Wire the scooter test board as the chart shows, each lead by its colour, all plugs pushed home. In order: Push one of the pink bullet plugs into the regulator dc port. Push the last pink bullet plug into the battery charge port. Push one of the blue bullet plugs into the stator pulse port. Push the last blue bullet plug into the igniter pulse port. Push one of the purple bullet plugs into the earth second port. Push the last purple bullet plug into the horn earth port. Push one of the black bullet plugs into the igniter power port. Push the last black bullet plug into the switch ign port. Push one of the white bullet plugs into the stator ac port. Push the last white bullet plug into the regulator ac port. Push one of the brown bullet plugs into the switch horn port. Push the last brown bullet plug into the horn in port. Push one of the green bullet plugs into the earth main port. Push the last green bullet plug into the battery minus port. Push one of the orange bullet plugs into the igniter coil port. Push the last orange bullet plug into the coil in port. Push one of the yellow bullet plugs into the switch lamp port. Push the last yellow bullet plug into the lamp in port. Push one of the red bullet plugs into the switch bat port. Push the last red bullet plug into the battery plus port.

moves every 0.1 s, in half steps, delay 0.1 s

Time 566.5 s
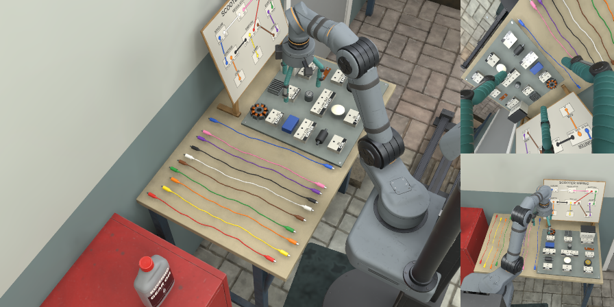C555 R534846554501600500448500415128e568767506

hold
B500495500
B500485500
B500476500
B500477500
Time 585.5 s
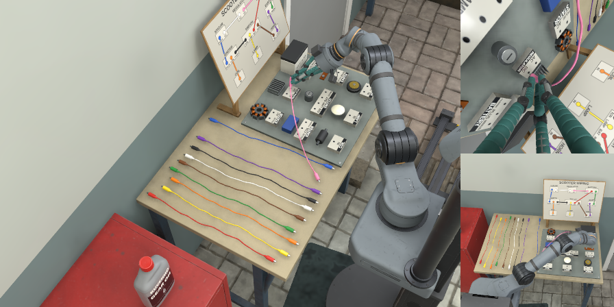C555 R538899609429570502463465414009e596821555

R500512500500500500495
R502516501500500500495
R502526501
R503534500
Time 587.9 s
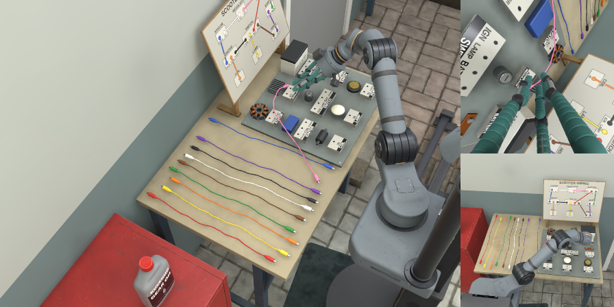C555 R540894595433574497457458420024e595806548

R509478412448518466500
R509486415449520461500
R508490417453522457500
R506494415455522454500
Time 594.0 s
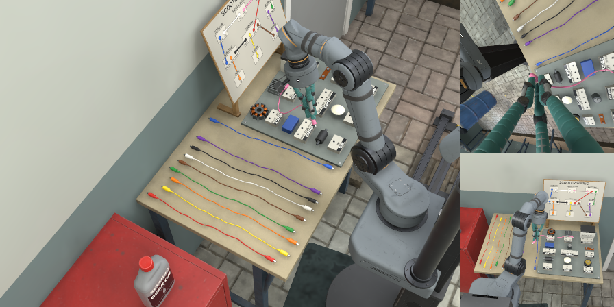C555 R545854532522595477407528524009e566778505

R490426535539500503500
R491428537539500503500e514488467
R489430540537500502500
R487432541537502504500
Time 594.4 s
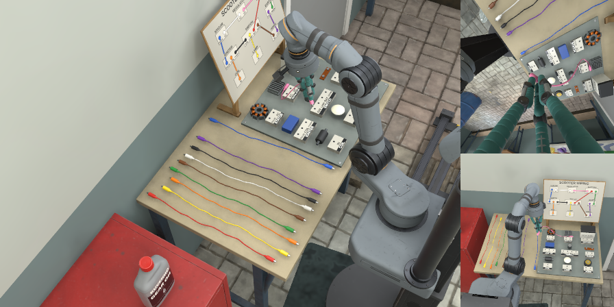C555 R543837540520598505406518530009e569775496

R485434544537502504500
R484434546539500506500
R482436547539500506500
R480438551538500507500
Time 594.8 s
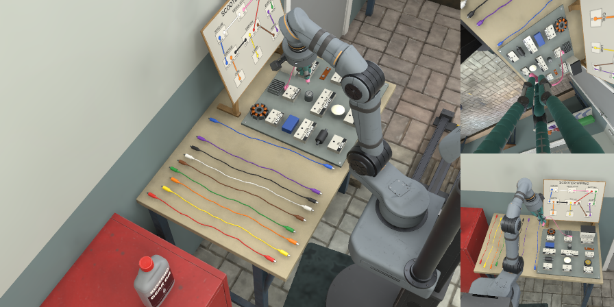C555 R540823550516593533406504534009e570773490

R479442552538500507500
R479444555538500507500
R476444555538500510500
R476446558538498510500
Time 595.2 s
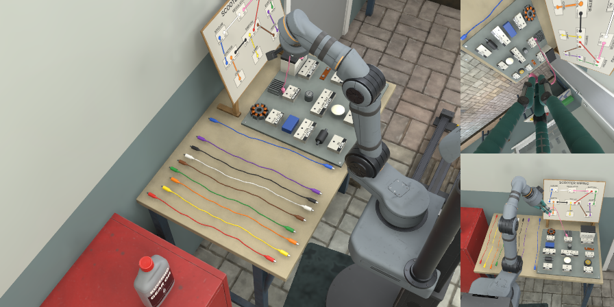C555 R536810561512581558406489534009e570773486

R476448558538498510500
R475448557538498510500
R472446554538498510500
R465442544538496513500
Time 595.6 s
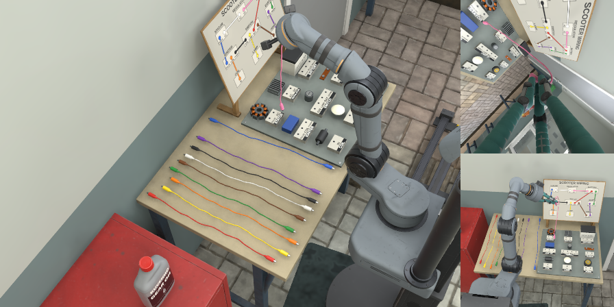C555 R530798574506562578408474528009e571772485

R459442526537496512500
R452450490537496512500
R448462456535496510500
R452478428531494509500e517496457
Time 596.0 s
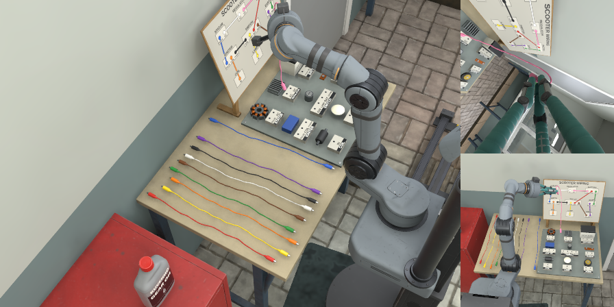C555 R521787576499539592410460516009e571772481

R459490413527496509500e517496460
R466498408521498509500
R467502407515498507500
R465504403509500502500
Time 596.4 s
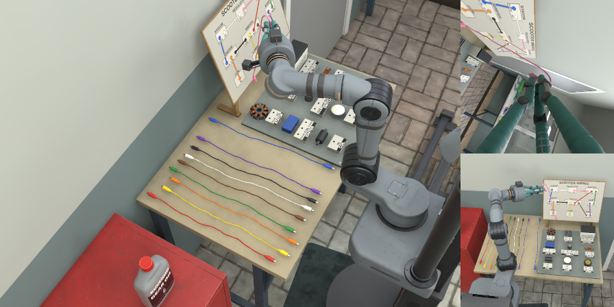C555 R512784557493521598413452504009e574771472

R468504402504502501500
R468504402
R468502405
R469502408
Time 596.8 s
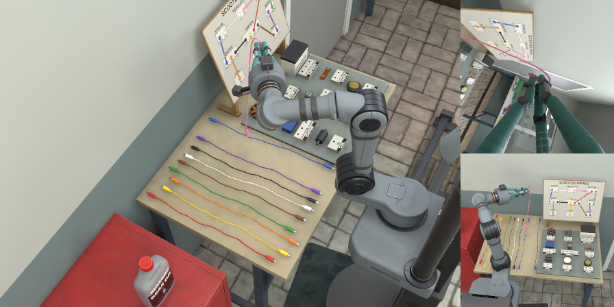C555 R505785538492517598413450501009e570771463

R471502415
R478504431
R483504448
R491502472
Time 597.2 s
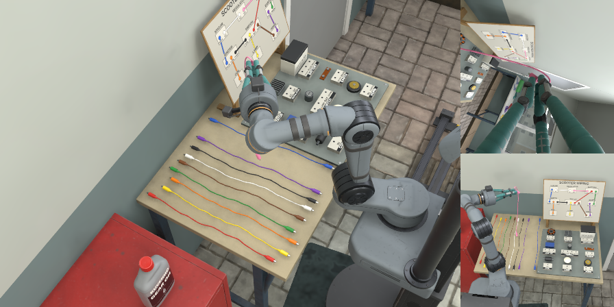C555 R498785518493517598413450502009e563771455

hold
hold
hold
hold
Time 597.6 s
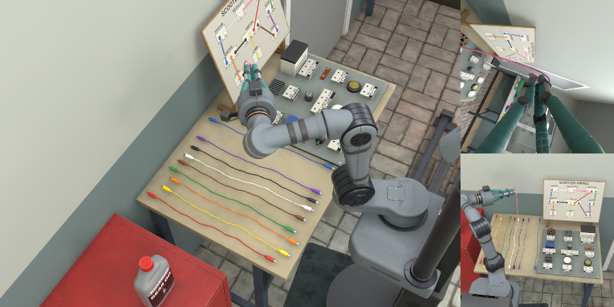C555 R497785516493517598413451503009e561771453

R498500499
R496500492
R496500486
R496500489
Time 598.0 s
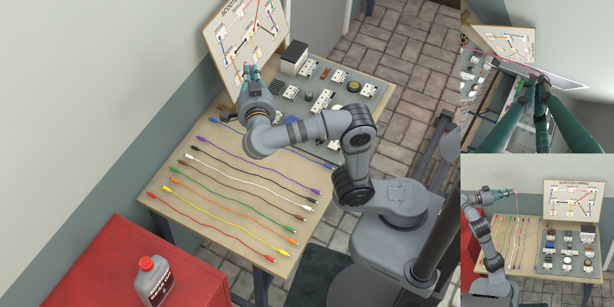C555 R497785516493517598413451503009e560771452

hold
hold
hold
hold
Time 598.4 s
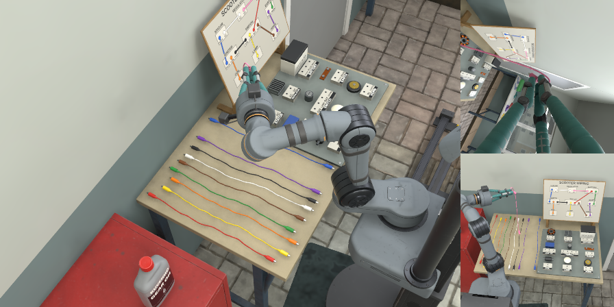C555 R497785514493517598413451503009e560772452

hold
hold
hold
hold
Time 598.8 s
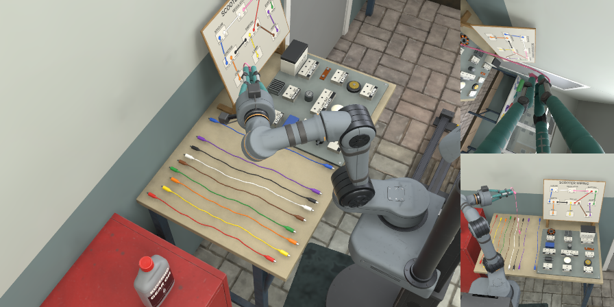C555 R497785514493517598413451503009e560772452

hold
hold
hold
hold
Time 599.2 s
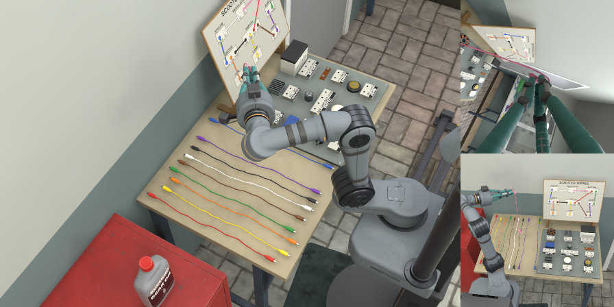C555 R497785514493517598413451503009e560772452

hold
hold
hold
hold
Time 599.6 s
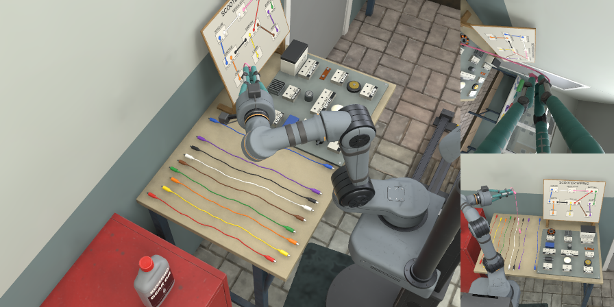C555 R497785514493517598413451503009e560772452

hold
hold
hold
hold
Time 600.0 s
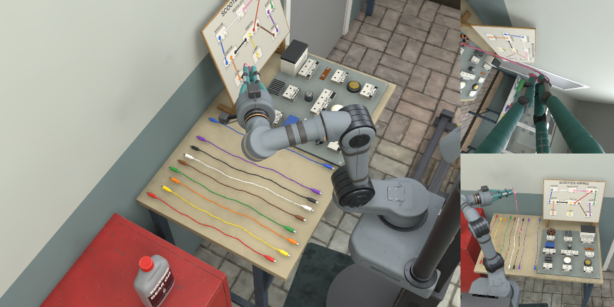C555 R497785514493517598413451503009e560772452

hold
hold
hold
hold
R502514504
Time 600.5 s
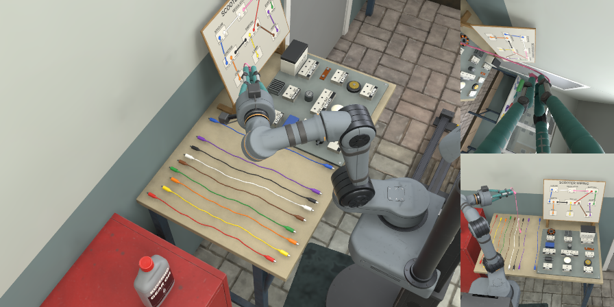C555 R497785514493517598413451503009e560772452

R504534508
R507564516
R510590523497502500500
R511610527492504501500
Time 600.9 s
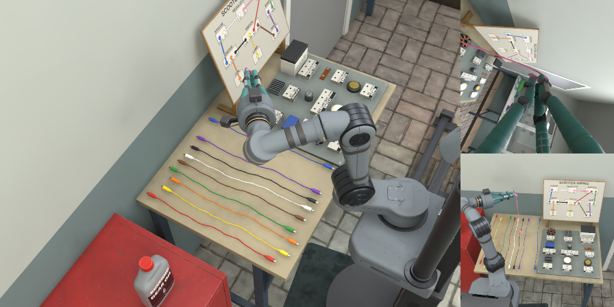C555 R497793516493517598413451503009e560772453

R515622533487504500500
R517622542482506501500
R521618553478510502500
R527610565478510502500
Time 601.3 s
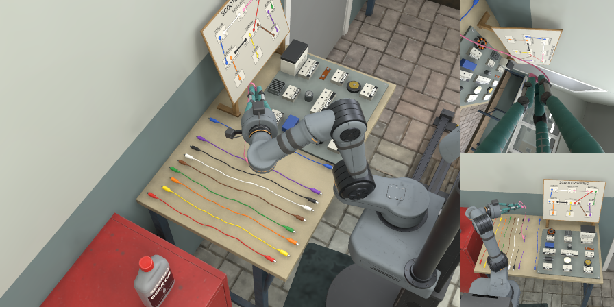C555 R500818523497524597413451509009e554773458

R531602573476510501500
R535588584475510503500
R537578594476510504500
R539572601478510502500
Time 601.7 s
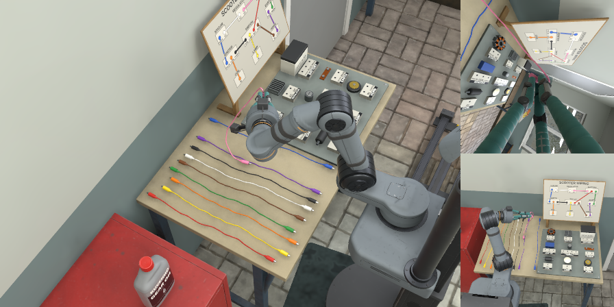C555 R507841540505539592416452525009e549775469

R540568604478510502500
R540564607478510502500
R540562607478508502500
R540562607479508504500
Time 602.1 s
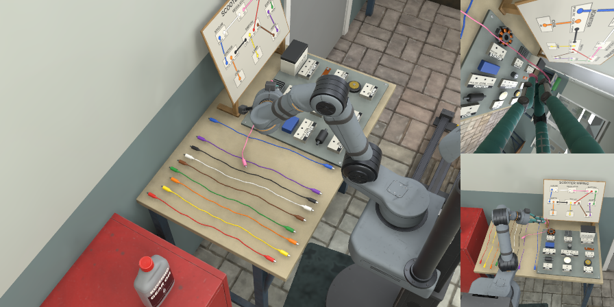C555 R516857562512554584419456540009e548778485

R540562607480510502500
R539564608482510501500
R537566607483508502500
R538572603487506503500
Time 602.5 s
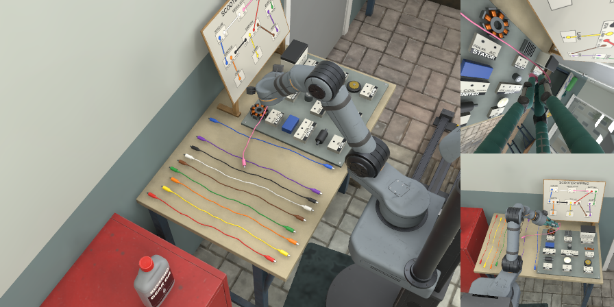C555 R525872585519566573424463553009e547785504

R536574593493502502500
R523568567497500500500
R511556540
R502540517
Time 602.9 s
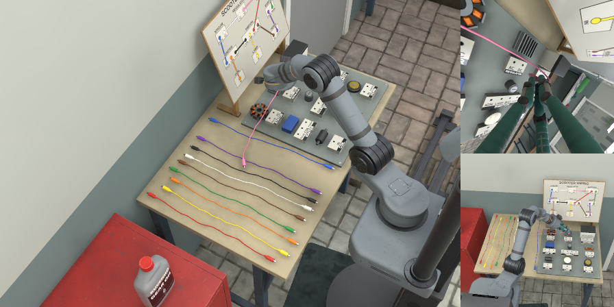C555 R533888604522572566427467559009e547797521

R498524506
R499510502
hold
hold
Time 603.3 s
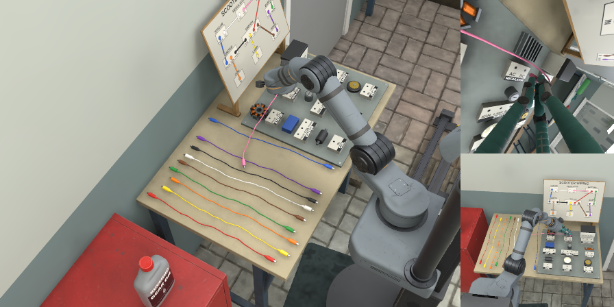C555 R533895606521571567426467559009e546802525

hold
hold
hold
hold
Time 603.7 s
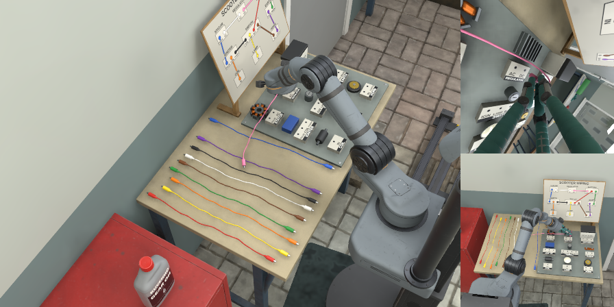C555 R533895606521571567426467558009e546801525

hold
hold
R503510500506500499500
R503520500511500499500
R502522501510500498500
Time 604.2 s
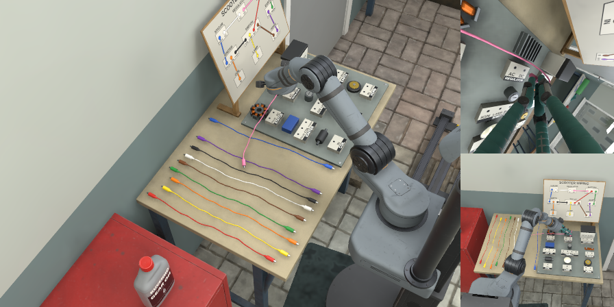C555 R533895606521571568426466558009e546802525

R499518502
R502514501503500500500
R500512500502500501495
R501512498500500500495
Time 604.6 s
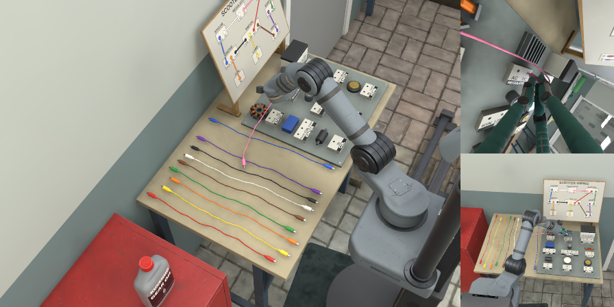C555 R534900607522566572425464556009e544805526

R500518500498500499495
R498528499
R500536497
R504540498
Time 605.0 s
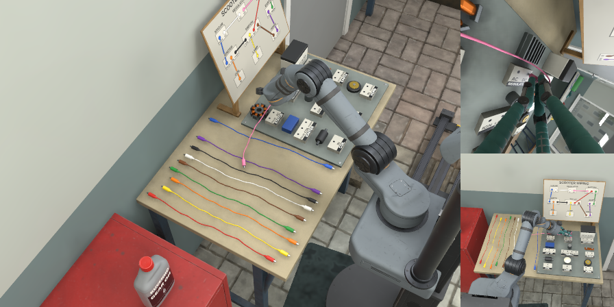C555 R533900606522564573426462555009e542807526

R508542499
hold
R515538504
R517526508
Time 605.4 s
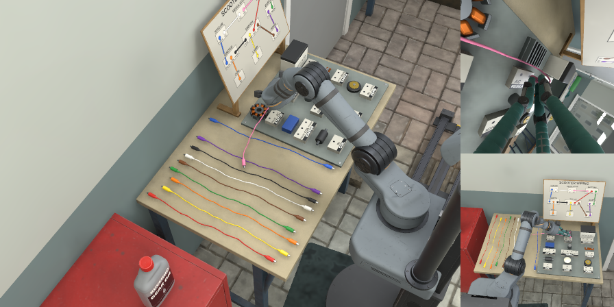C555 R531901605521563575425461554009e541808525

R518518509
R517514511
hold
hold
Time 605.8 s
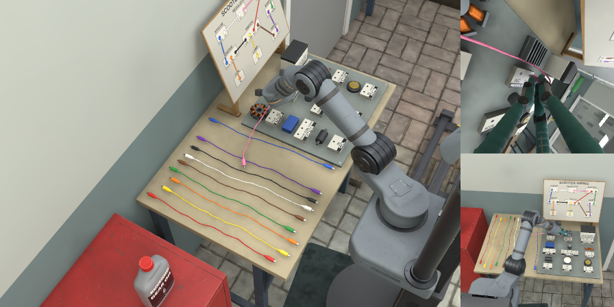C555 R532900606521565573425463555009e542807525

hold
hold
hold
hold
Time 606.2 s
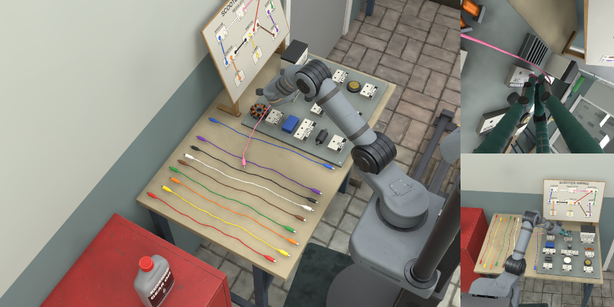C555 R533901606521565573425463555008e543807526

R504500501497500500509
R504488501
R503478500
R500472500
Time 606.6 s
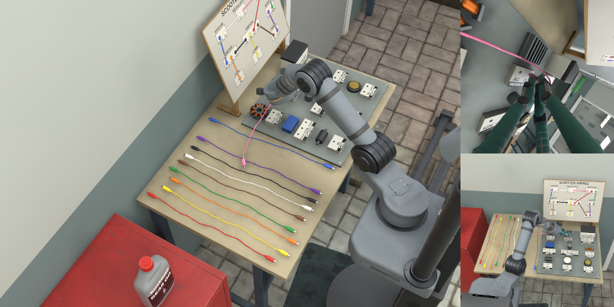C555 R534900607521566572425464556010e544806526

R498484499
hold
hold
hold
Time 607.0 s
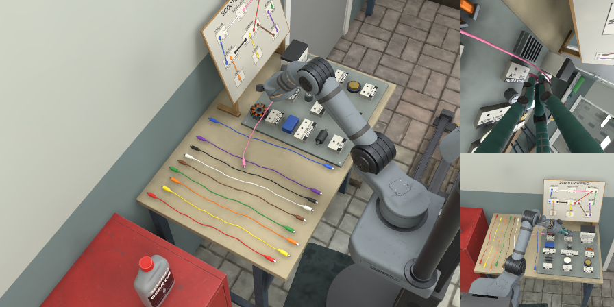C555 R533897606521566572425464556010e544803525

hold
hold
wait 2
R503506500505500497500
R503512500511500493500
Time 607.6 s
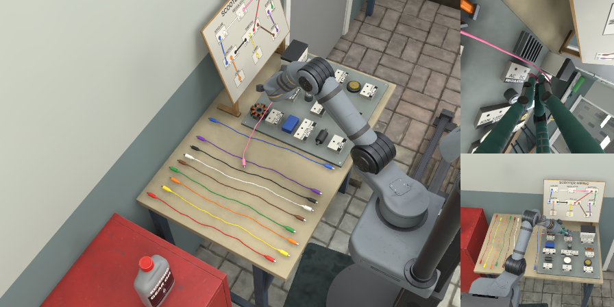C555 R533897606521566572425464556010e544803525

R500514500511500496500
R500514500507500498500
R500512500
R500510500500500500490
